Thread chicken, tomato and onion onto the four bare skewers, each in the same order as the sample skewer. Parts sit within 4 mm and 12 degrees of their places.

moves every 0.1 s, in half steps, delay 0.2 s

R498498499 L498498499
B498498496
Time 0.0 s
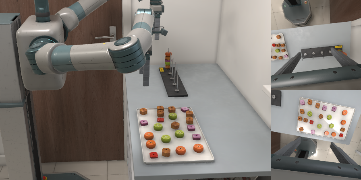C524 R509648601500600500510500400128e493592519 L527634725500600500490500600128e459578776

B493494485
B486488470
B478481456
R492498490 B472476444
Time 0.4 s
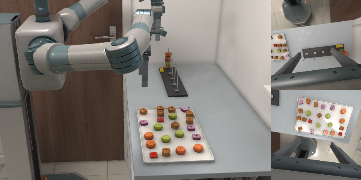C524 R506648594499600499506499400128e485592512 L529634718500600499494501600128e463578770

B467473434
B463471428
L498500503 B462469425
B462470425
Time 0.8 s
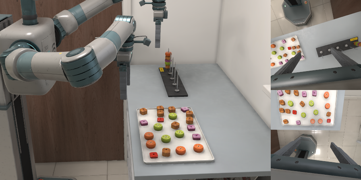C524 R483648560500600500487500401128e448592483 L528634677500600500513500599128e473578741

B464472428
B467474435
B473478445
B480483457
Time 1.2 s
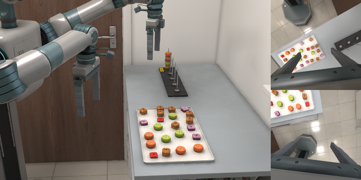C524 R450648528500600500467500406128e401592461 L519633633500600500533500594128e478578708

B487488471
B494494487
hold
hold
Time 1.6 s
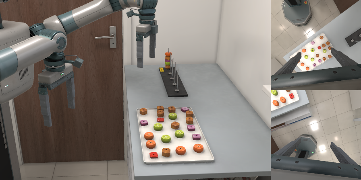C524 R434648517500600501459501409128e379592454 L512634615500600500541500591128e479578693

hold
hold
hold
hold
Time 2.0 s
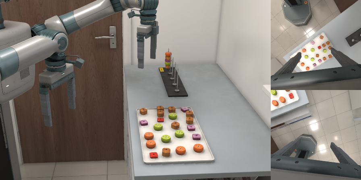C524 R435648517500600500459500409128e380592454 L513634616500600500541500591128e479578693

hold
hold
L511504509501484503500
L524512518501464506500
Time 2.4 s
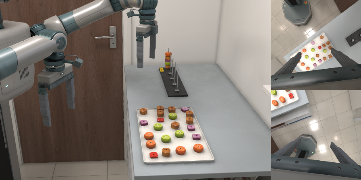C524 R435648517500600500459500409128e379592454 L513634616500600500541500591128e479578693

L537530527502440511500
L548550532503424514500
L551564531502414516500e514532493
L551574531501410517460e514538497
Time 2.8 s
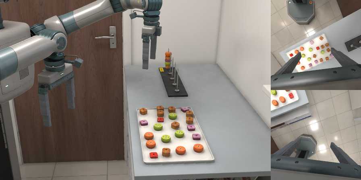C524 R435648517500600500459500409128e380592454 L517637619495600500517501599128e480580693

L548576529499408516460e511536502
L545580530497408515460
L545580527493408514460
L543582529491406513476
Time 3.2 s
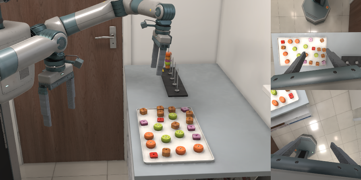C524 R435648517500600500459500409128e380592454 L525648623487599496474500597073e481585693

L546582528490406512500
L545584530488406511500
L545584530486408510500e492546541
L543584529485408509500
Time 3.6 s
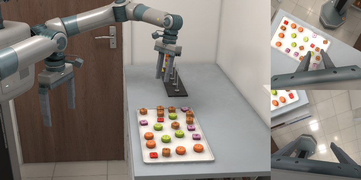C524 R435648517500600500459500409128e380592454 L533663628484597483426500567043e482594699

L543584529484408506500
L543582529483406503500
L542584528483406501500
L537584527483410501500
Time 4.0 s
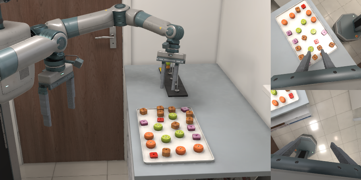C524 R435648517500600500459500409128e379592454 L540676632492595469403500524043e479601707

L529578521486426500500
L521564516488446500500
L512542508492468497500
hold
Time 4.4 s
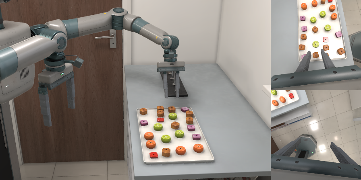C524 R435648518500600500459500409128e380592454 L546689636507592461402499481043e476607714

hold
L497500501
hold
hold
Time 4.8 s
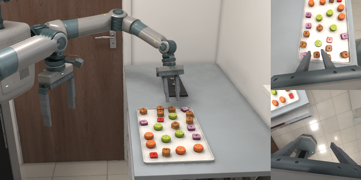C524 R435648517500600500459500409128e380592454 L546692636510591460403500475043e475608715

hold
hold
L494494498
hold
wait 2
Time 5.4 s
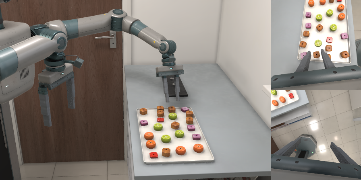C524 R435648517500600500459500409128e380592454 L546692636510591460403500475043e475608716

hold
L498520503500504500500e507506490
L498544506500508500500
L498562506
L499564504500506500497
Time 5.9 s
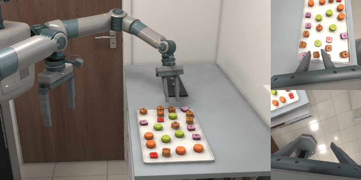C524 R435648517500600500459500409128e380592454 L546693637510591460403500475043e475608716

L499554502
L497542501501500498497
L497526498501500498500
hold
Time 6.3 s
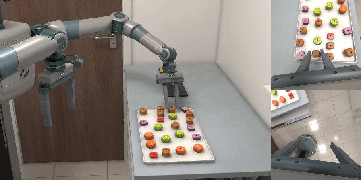C524 R435648517500600500459500409128e380592454 L546704637508591460402500479037e476613714

hold
L497498501500500500497
hold
L497496501500500500497
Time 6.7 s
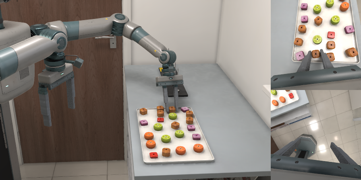C524 R435648517500600500459500409128e380592454 L546706637509591460402500479034e477614713

hold
L498496499500500500497
hold
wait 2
L497474501
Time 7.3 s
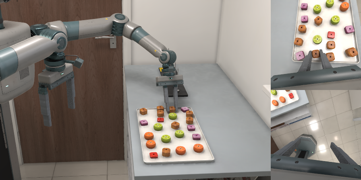C524 R435648517500600500459500409128e380592454 L546705637509591460402500478032e477614713

L497448505500498500500
L494422532500488500500
L488410562500478500500e461460556
L485416595500468500500
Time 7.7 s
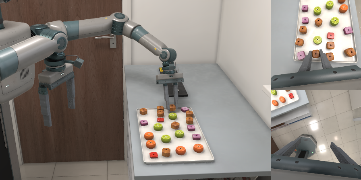C524 R435648517500600500459500409128e380592454 L546700638509591460403500477032e475612715

L485426614500460500500
L486440630500456500500
L490446635500454500500
L494450637500454500500
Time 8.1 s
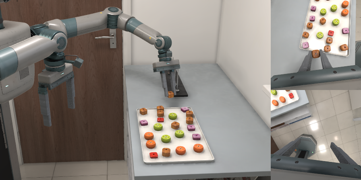C524 R435648517500600500459500409128e380592454 L544689652516591462408500462032e468608725

L497454639500454500500
L499456640500454500500
L503456641502454501500
L505458642502452501500
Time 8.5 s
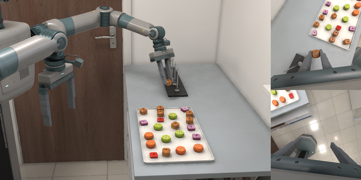C524 R435648517500600500459500409128e380592454 L544681676526591468422500438032e453609741

L509456643502452501500
L509458643500452500500
L512456642500452500500
L514458643500454500500
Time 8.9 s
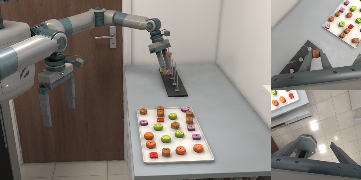C524 R435648517500600500459500409128e380592454 L545675696532591474438500422032e446611746

L516458642502454501500
L518460644503454499500
L521460643503452499500
L522464644503452499500
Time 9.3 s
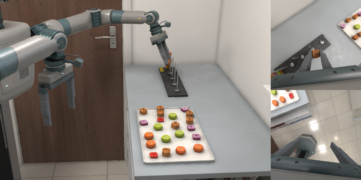C524 R435648518500600500459500409128e380592454 L548668721537591484462499408032e439613750

L525466644501452498500
L527472645501452498500e519482486
L527478640503454499500e526476479
L524488624503462499500
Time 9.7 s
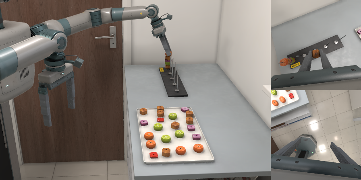C524 R435648517500600500459500409128e380592454 L552664743540591494486499401032e440613750

L520496597503472499500
L511498563503482499500
hold
hold
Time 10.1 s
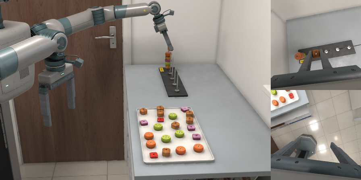C524 R435648517500600500459500409128e379592454 L555663760540592501504499400032e444610748

hold
hold
hold
L498512499
L498524499
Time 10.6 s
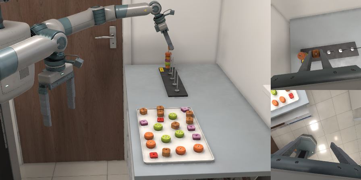C524 R435648517500600500459500409128e379592454 L556663762540591502506500400032e444609747

L498536499
L497544501
L496564499
L496586499
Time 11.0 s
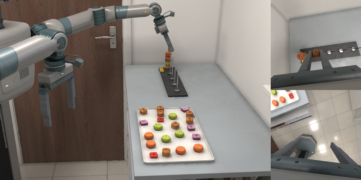C524 R435648517500600500459500409128e379592454 L556667762540591503506500400032e444610747

L496604499
L497612498
L497614498
L497610498
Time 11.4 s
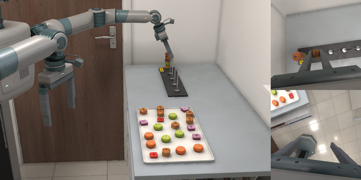C524 R435648517500600500459500409128e379592454 L556681762540592503506500400032e444613747

L496590499
L496564499498500499514
L496534499
hold
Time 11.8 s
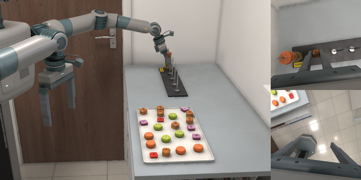C524 R435648517500600500459500409128e379592454 L556697762540592503506500400032e447616746

hold
L498498499
hold
hold
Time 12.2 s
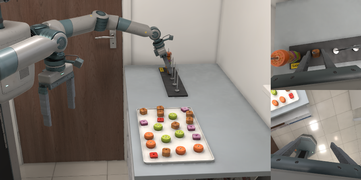C524 R435648517500600500459500409128e379592454 L556701762541591502506499400046e447617746

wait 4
L497496498
hold
hold
hold
L489468498
L480440494
L462408482
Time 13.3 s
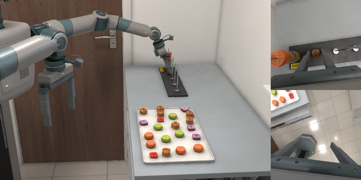C524 R435648517500600500459500409128e379592454 L556701762540591502506499400046e447617746

L450392463
L445400430
L450420398
L458448372
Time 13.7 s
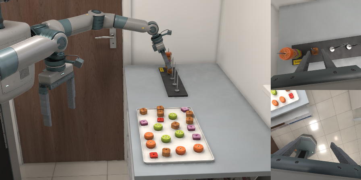C524 R435648518500600500459500409128e379592454 L552690760541591502506499400046e440616750

L468468357
L473486348
L480494345
L484500343
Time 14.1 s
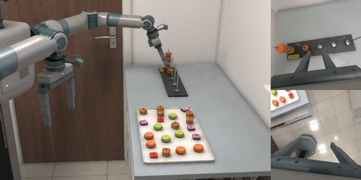C524 R435648517500600500459500409128e380592454 L545680740541591502506500400046e433617754

L486504343500502500500
Re503502502 L488508344e559476465
L491510343500502500510
L492508344
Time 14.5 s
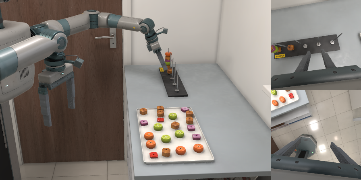C524 R435648517500600500459500409128e380592454 L543680719541591503506500400046e437616752

L494510342
L495512344
L497514345
L500516344e591470414
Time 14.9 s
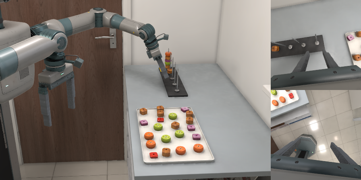C524 R435648517500600500459500409128e380592454 L542682692541591503505501400056e451610742

L501516345e593472403
L502518344e591472395
L504518345
L507520347
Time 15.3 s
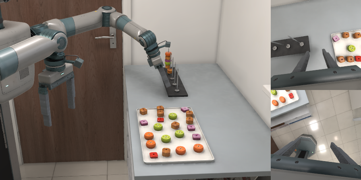C524 R435648517500600500459500409128e380592454 L543685668541591503505501400056e465606729

L509524348
L511530349
L510534354e569508370
L509536374e555506383
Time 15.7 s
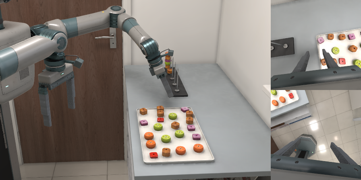C524 R435648517500600500459500409128e380592454 L545689644541591503505501400056e477605711

L504534402e541508405
L502524439e524512442
Le513508466
hold
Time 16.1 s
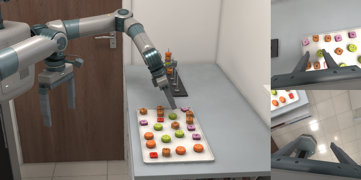C524 R435648517500600500459500409128e380592454 L547695625540591503505501400056e485606695

hold
hold
hold
hold
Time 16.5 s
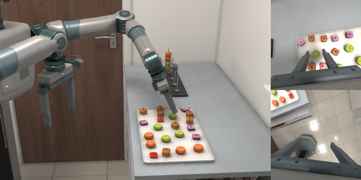C524 R435648517500600500459500409128e380592454 L547696622541591502505500400056e485606694

L497498501
L498500503
hold
hold
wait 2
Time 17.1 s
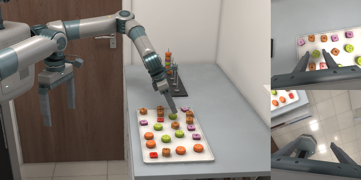C524 R435648517500600500459500409128e380592454 L547696623541591502505500400056e485606694

L499524502
L498548503500498500497
L498558503
L498550503500500500497
L497530501
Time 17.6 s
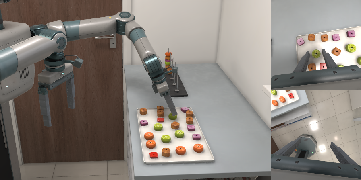C524 R435648517500600500459500409128e380592454 L547702623540591503506500400053e486609694

L496514499500500500497
hold
L498498499500500500497
hold
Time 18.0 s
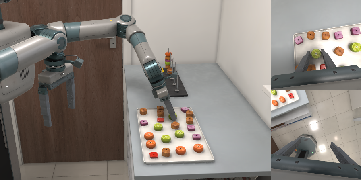C524 R435648517500600500459500409128e380592454 L547706623540591503506500400047e486611693

L497498501500500500497
L497498501
hold
L497498501500500500497
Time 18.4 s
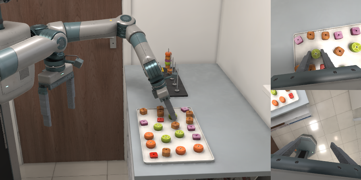C524 R435648517500600500459500409128e380592454 L547706623540591503506500400042e486611693

hold
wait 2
L499474502
L497448508500500500497
L494422534498500499496
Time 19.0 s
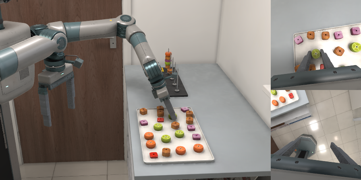C524 R435648517500600500459500409128e380592454 L547706623540591503506500400039e486611693

L488412569500500500509e470458567
L485418603500500500497
L485428624500500500509
L486444637
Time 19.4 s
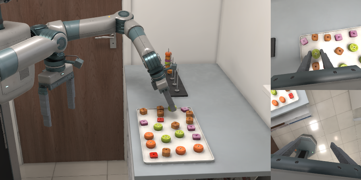C524 R435648517500600500459500409128e380592454 L546695629541591502506500400038e484607699

L489450641500500500509
L492456643e429498604
L495458645
L498460645
